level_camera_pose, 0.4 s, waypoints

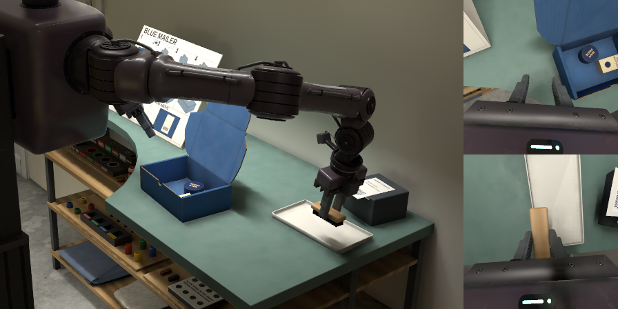R 245 811 1558, -15 97 21, 80 -1 60, 29. L -200 769 1922, 49 87 9, 18 0 -98, 40. Base. Camera 901, 1 40 92, 100 -3 0
R561703639485597521580499560029 L450692731549587509518500402040 B500500500

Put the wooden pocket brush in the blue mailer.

R524695639485597521581500558024
